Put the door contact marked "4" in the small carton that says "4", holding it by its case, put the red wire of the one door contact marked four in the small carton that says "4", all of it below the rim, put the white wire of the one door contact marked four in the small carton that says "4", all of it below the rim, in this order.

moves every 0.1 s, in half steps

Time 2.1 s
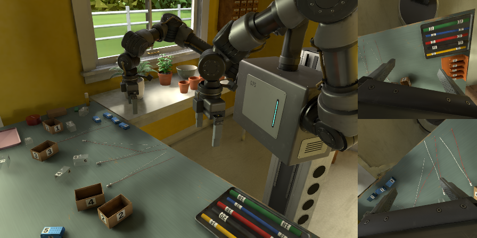C527 R448618505500600500532500405110e489536548 L521597410500600500532500405110e567496371

hold
R500496500 L500496500
R500486500e500486500 L500486500e500486500
R500472500e500472500 L500472500e500472500
R501458498e500458500 L501458498e500458500
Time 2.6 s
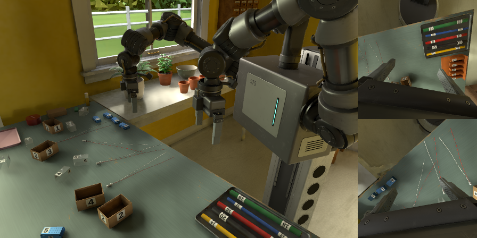C527 R448616505500600500532500405110e490533548 L521594410500600500532500405110e567493371

R503448500e501452498 L503448500e503454500
R500442500e503450500 L502444501e506450500
R500446500e501450498 L500448500e503452500
R500454500e500454500 L500452500e500454500
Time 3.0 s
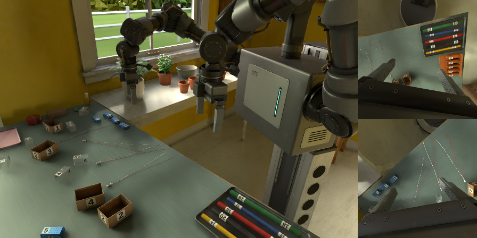C527 R448605505500600500532500405110e490524548 L521584410500600500532500405110e568484371

R500456500e500454500 L500454500e500454500
R500454500e500454500 L500454500e500454500
R500452500e500454500 L500454500e500452500
R502454501e500454500 L500456500e499454502
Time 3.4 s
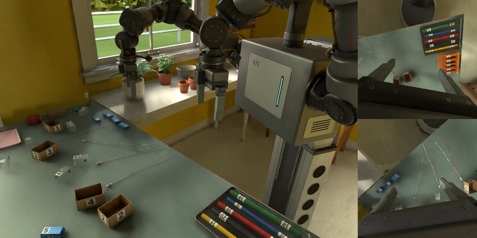C527 R448596505500600500532500405110e490515548 L521575410500600500532500405110e568475371

R502454501e500454500 L500454500e500454500
R500456500e500456500 L500456500e500454500
R500454500e500456500 L500454500e500454500
R500456500e500454500 L501454498e500454500
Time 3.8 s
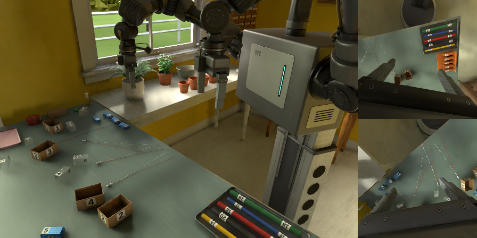C527 R448588505500600500532500405110e490506548 L521566410500600500532500405110e568466371

R501458498e500454500 L501456498e498454499
R501466498e497460500 L500466500e492458501
R500478500e496474502 L500480500e492472501
R500492500
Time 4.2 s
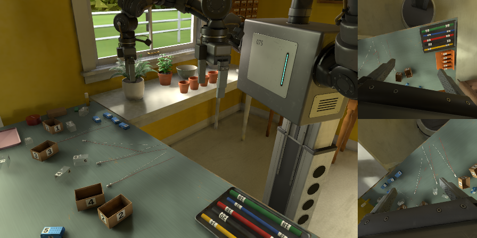C527 R448581505500600500532500405110e489499548 L521560410500600500532500405110e567458371

L500500500
hold
hold
hold
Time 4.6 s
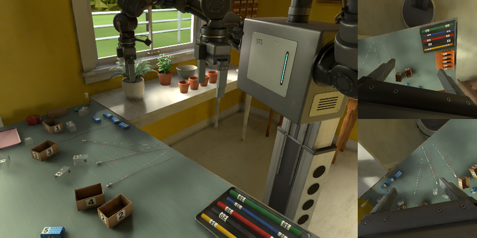C527 R448581505500600500532500405110e489499549 L521560410500600500532500405110e566458371

B500500499
B501500491
B502500481
B502500476
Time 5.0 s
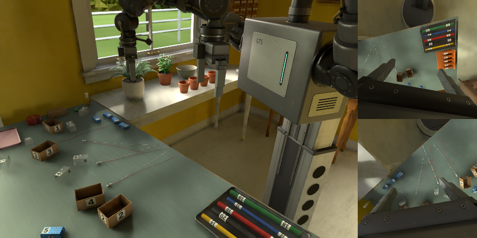C527 R449581508500600500529500404110e491499551 L520560411500600500530500405110e564458372

B501500485
hold
B500500499
B500500497
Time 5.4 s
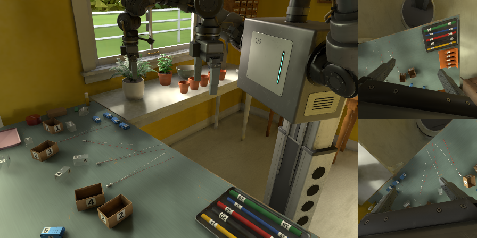C527 R450581513500600500527500404110e494499554 L518560414500600500527500404110e561458373

B500500495
B501500493
B501500491
B501500490
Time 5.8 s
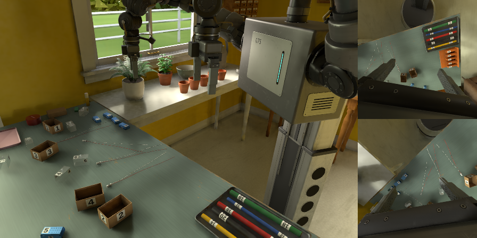C527 R451581516500600500525500403110e495499556 L517560416500600500525500403110e559458374

B501500489
B501500488
B501500487
B501500485
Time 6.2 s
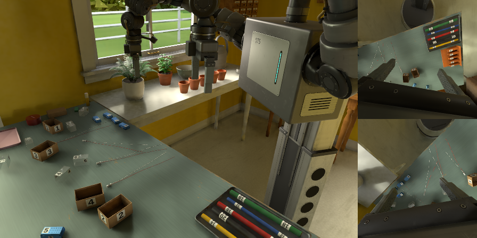C527 R453581520500600500522500402110e498499560 L515560418500600500522500402110e556458375

B501500484
B502500484
B502500483
B501500483
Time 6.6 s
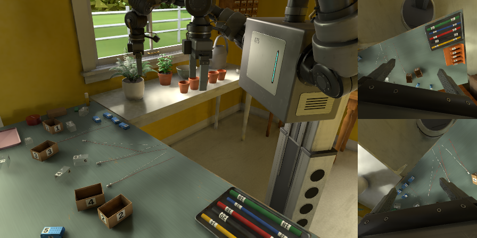C527 R455581528500600500517500401110e503499565 L513559423500600500517500402110e552458378

B501500482
B502500482
B502500482
B502500482
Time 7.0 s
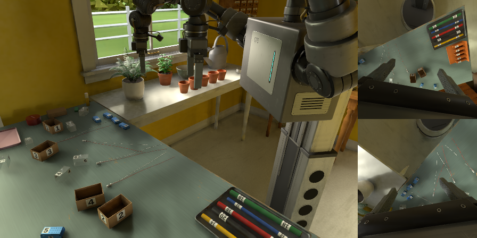C527 R458581534500600500512500401110e508499570 L511559427500600500513500401110e547458380

B501500482
B501500482
B501500482
B502500483
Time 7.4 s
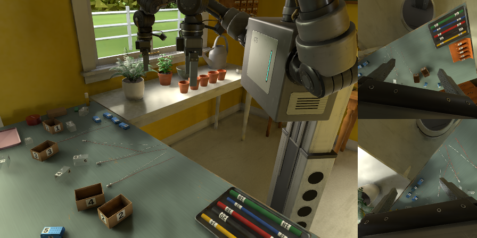C527 R461581542500600500507500400110e513499574 L508560431500600500508500400110e542458383

B502500484
B502500485
B501500485
B501500486
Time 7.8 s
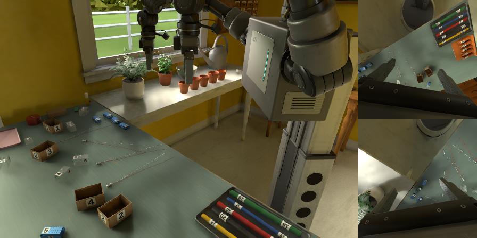C527 R465581548500600500502500400110e518499578 L506560436500600500503500400110e538458386

B501500487
B501500489
B501500490
B501500492
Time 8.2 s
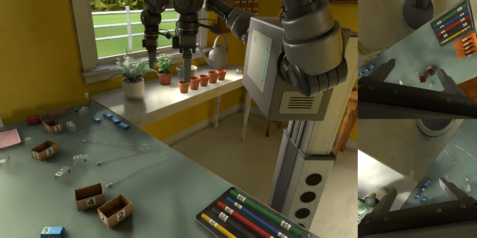C527 R468581554500600500499500400110e522499581 L505559440500600500499500400110e535458388

B500500493
B500500495
B500500496
hold
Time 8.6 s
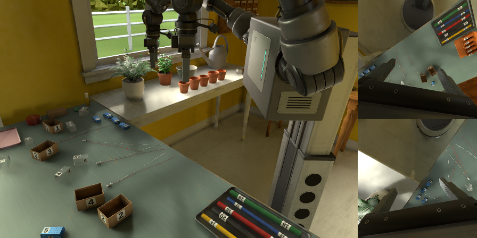C527 R470581556500600500497500400110e524499582 L505559441500600500497500400110e534458389

hold
hold
hold
hold
hold
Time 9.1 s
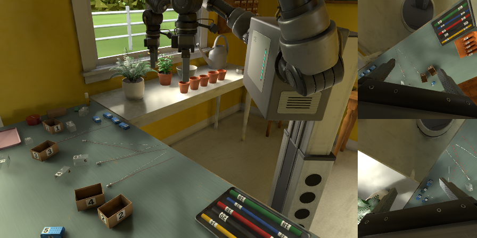C527 R470581556500600500497500400110e524499582 L505560441500600500497500400110e534458389

hold
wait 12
B500500497
B500500496
hold
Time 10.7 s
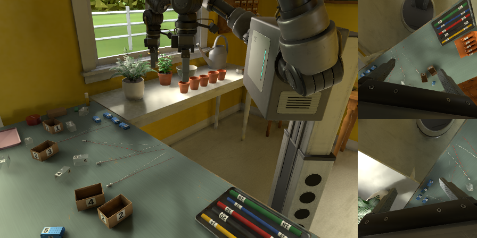C527 R470581556500600500496500400110e524499583 L505560442500600500497500400110e534458390

hold
hold
hold
hold
hold
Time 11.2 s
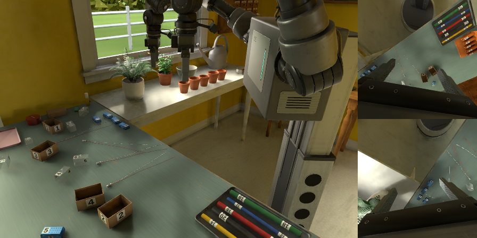C527 R470581557500600500496500400110e525499583 L505560442500600500496500400110e534458390

hold
hold
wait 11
B499500500
B491500500
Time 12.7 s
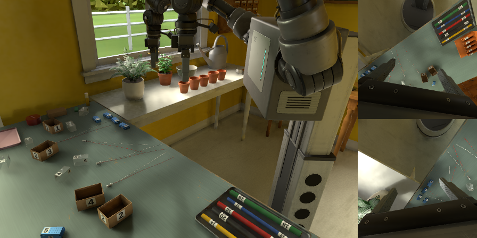C527 R471581557500600500496500400110e525499583 L505560442500600500497500400110e534458390

B481500500
B477500500
B485500500
B495500499
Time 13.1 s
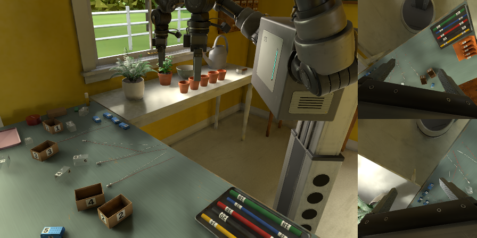C527 R480580556499600500496500400110e532499583 L515559441499600500496500400110e541458390

B500500497
B501500494
B501500490
B500500487
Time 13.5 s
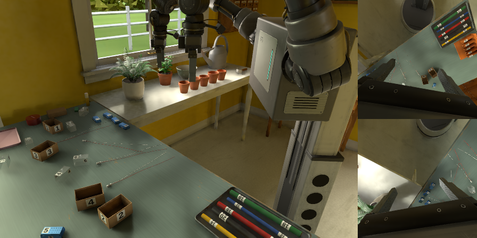C527 R479581559501600500494500400110e534499584 L511560443500600500494500400110e540458391

B499500486
B499500485
B500500483
B501500483
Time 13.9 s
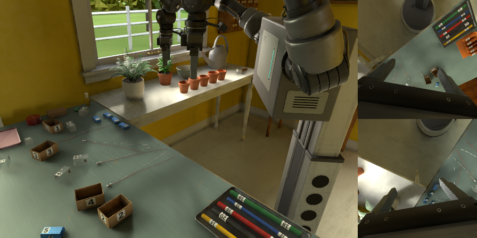C527 R485580564500600500490500400110e540499587 L512559447500600500490500400110e537458394

B501500483
B500500483
B500500484
B500500486
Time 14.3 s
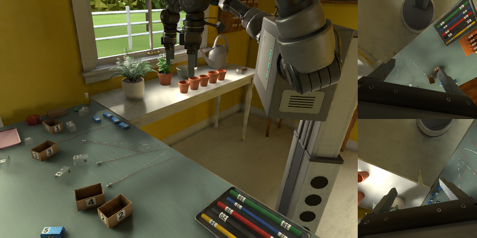C527 R490581571500600500485500401110e546499590 L511559453500600500485500401110e534458397

B500500488
B500500490
B500500493
B500500496
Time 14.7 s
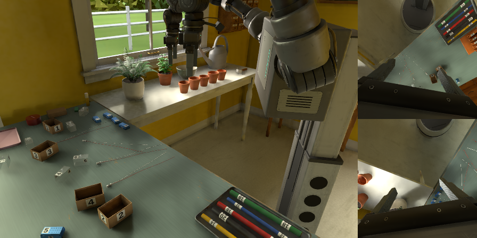C527 R492581574500600500482500402110e550499592 L511560455500600500483500402110e532458400

hold
hold
hold
hold
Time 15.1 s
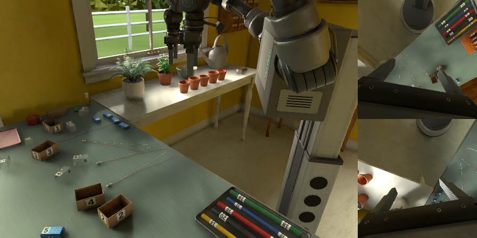C527 R493581574500600500482500402110e550499592 L511560455500600500482500402110e532458400

hold
hold
hold
hold
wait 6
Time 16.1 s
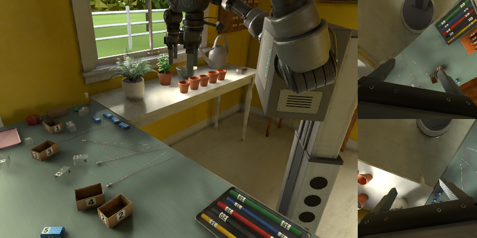C527 R493581574500600500482500402110e550499592 L511560455500600500482500402110e532458400

hold
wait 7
B493500500
B478500500
B462500500
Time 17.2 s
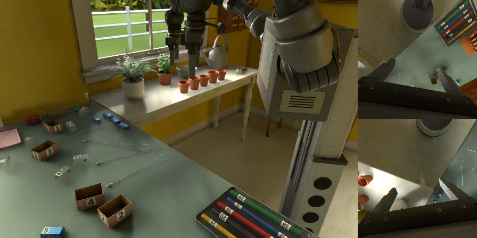C527 R497582573501600500482500402110e554499591 L514560455501600500482500402110e536458399

B453500500
B452500500
B459500500
B473500500
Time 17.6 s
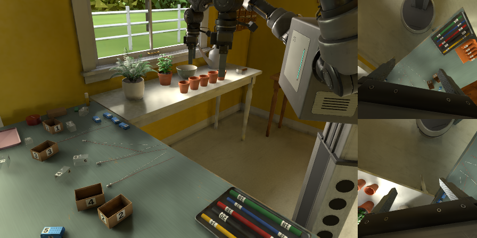C527 R519579569499600500482500402110e573499588 L537559450499600500482500402110e555458396

B490500498
B499500488
B501500472
R505500504 B501500454
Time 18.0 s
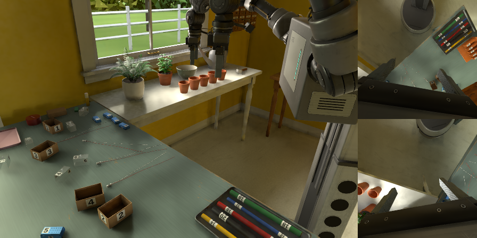C527 R521581573501600500479500402110e580499589 L534560454500600500479500402110e555458398

L513494503 B500500442
L512496505 B500500434
R503500503 L502500504 B500500429
B500500429
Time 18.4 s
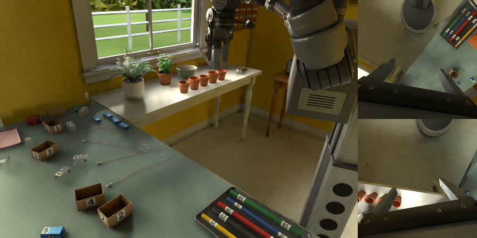C527 R551581594500600500458500409110e607499597 L538559475500600500459500409110e546458414

B500500437
R500498497 B500500446
B500500459
R498498496 B500500475
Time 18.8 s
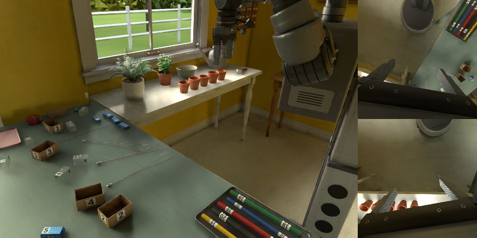C527 R570581604500600500446500416110e630499599 L542559488500600500447500415110e541458428

L495500496 B502500493
R491500495 L494502495 B509500511
B520501528
R490500499 L493502499 B532501543
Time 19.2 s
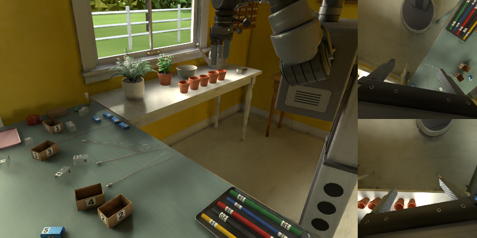C527 R561580604499600500450500414110e624499601 L537559486499600500450500413110e538458428

L489502501 B542502554
R487504502 B549503564
B555504572
L497502495 B556504572
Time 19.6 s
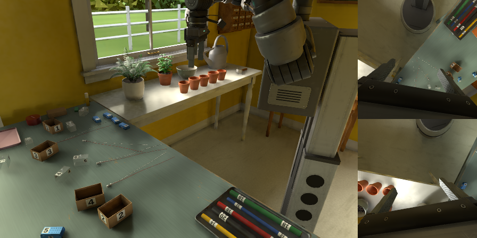C527 R513581598500600500467500406110e579499606 L513560478500600500467500406110e527458420

B556504571
B553503568
B546503559
B537502548
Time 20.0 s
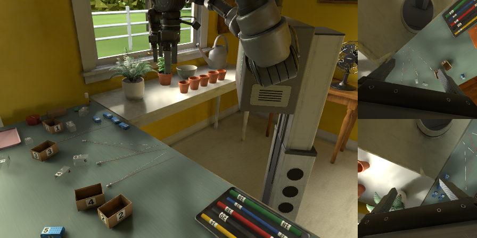C527 R473581584501600500484500401110e530499603 L493560465500600500484500401110e516458410

R507498501 B526501534
L510496501 B514501517
R513496503 L510496504
R512496505 L509496505
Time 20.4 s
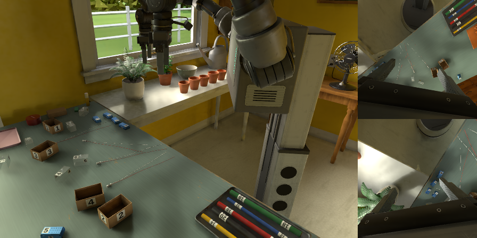C527 R459581577501600500490500401110e515499600 L486560460500600500490500400110e512458407

hold
hold
hold
hold
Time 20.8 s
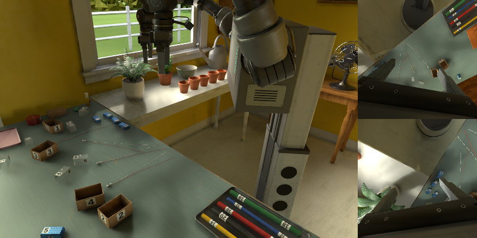C527 R459581577500600500490500401110e515499600 L487560460500600500490500400110e512458407

hold
hold
hold
hold
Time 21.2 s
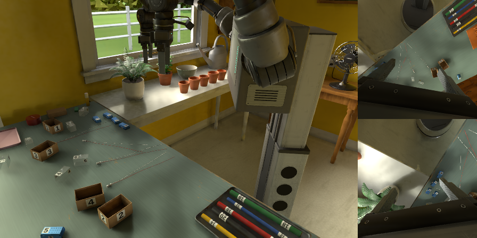C527 R460581577500600500490500401110e515499600 L487559461500600500490500400110e512458407

hold
L461538474500480500460e449532480
L425574449500462500460e411560465
L401602431500450500460e389586454
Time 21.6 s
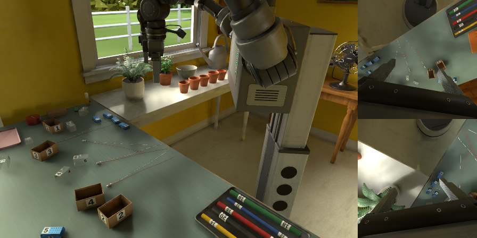C527 R460581577500600500490500401110e515499600 L478568455500600500506500400102e504464404

L397606429500450500460e396596452
L403608432500452500460e400610448
L407610436500454503460e408616447
L415614440500456503460e420624449
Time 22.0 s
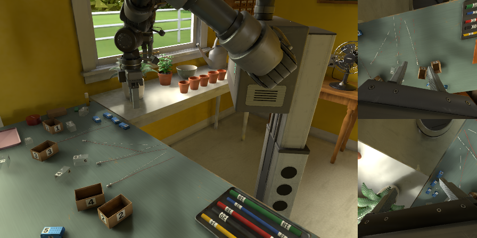C527 R459581577500600500490500401110e515499600 L460589442500600500537500407044e485484394

L418620442499458502473e432622460
L422626446500464500500e444620470
L430624453499470502500e453618475
L442618460500476503500
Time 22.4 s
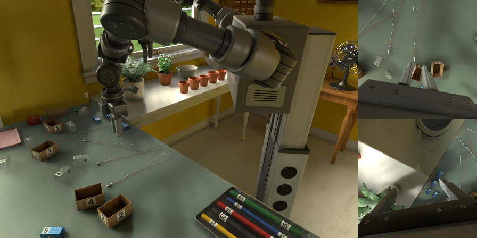C527 R459581577500600500490500401110e515499600 L447610433501600500555499417024e473507388

L454608468500482503500
L460606473500486503500
L463606476500486503500
L467608480500488503500
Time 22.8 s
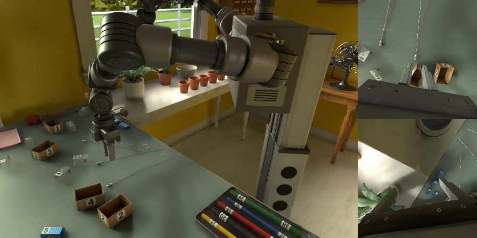C527 R460581577500600500490500401110e515499600 L438634427500600500565500424024e468525388

L473606482500490503500
L481586489
L490560494
L494530498
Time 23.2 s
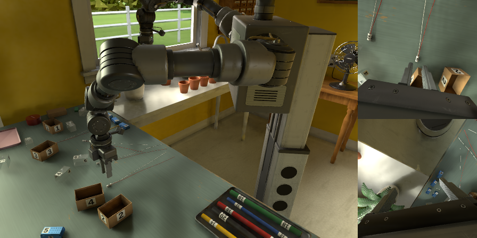C527 R459581577500600500490500401110e515499600 L435649425500600500567500426024e466538390

L498512499500500500500
hold
hold
hold
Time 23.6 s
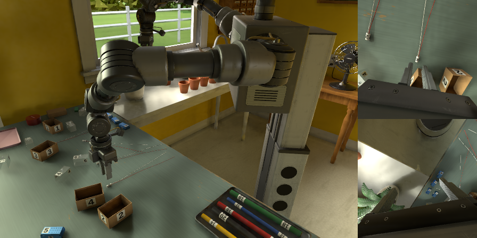C527 R460581577500600500490500401110e515499600 L434650425500600500567500426024e466539390

L503534503500498500500
L503566505500496500500
L505574504
L499548502
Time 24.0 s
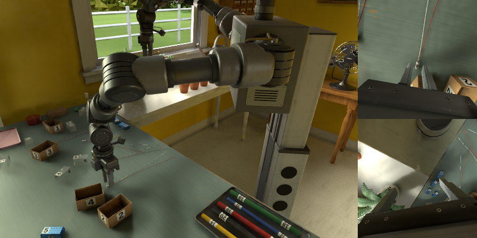C527 R460581577500600500490500401110e515499600 L435659426500600500569499427024e466547393

L500524500
L500510500502500501476
hold
hold
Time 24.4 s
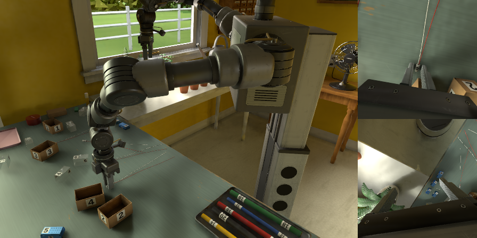C527 R460581577500600500490500401110e515499600 L435663426500600500569500427013e466549393

hold
hold
hold
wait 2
L500456500
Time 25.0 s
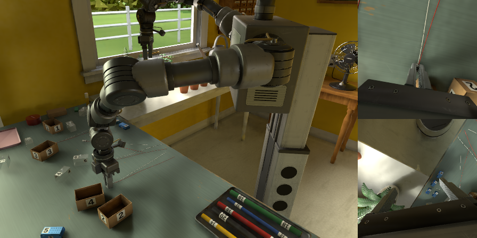C527 R460581577500600500490500401110e515499600 L435662426500600500569500427008e466549393

L500416497
L490408484500494500500
L480436462498488499500
L458466429498478499500
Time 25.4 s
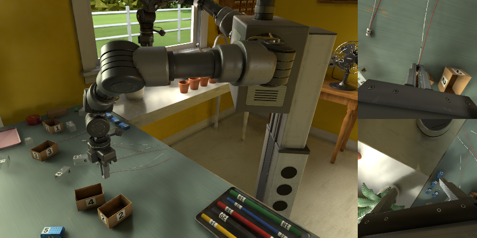C527 R460581577500600500490500401110e515499600 L433648423499600500571500430008e466539388

L441482404498472499500
L442492408500474500500
L460498436500482500500
L479498469500490500500
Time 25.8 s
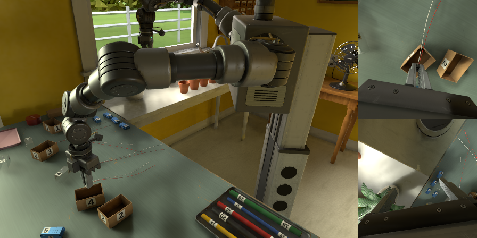C527 R459581577500600500490500401110e515499600 L423646407500600500581500442008e468539383

hold
hold
hold
hold
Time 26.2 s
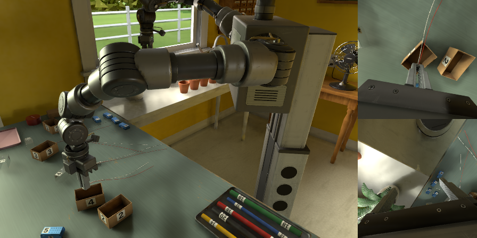C527 R460581577500600500490500401110e515499600 L422645406500600500583500444008e468539383

L501532498500474500500
L501560498500448500500
L503578500500420500500
L498570499500404503500e506580500
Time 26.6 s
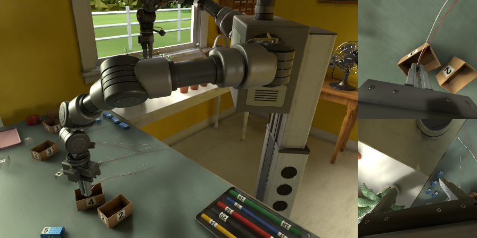C527 R460581577500600500490500401110e515499600 L422655405501600500596499470008e468548384

L500548500499392502500
L501522498500382500500
L502504501500378500500
L503502503500376500500
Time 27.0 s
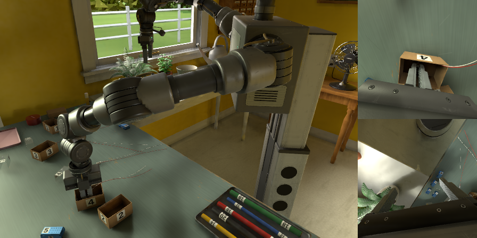C527 R460581577500600500490500401110e515499600 L422661405500600500589500546008e469558383

L503502505500378500500
L503500505500378500500
L503500505500376500500
L503500503500376500500
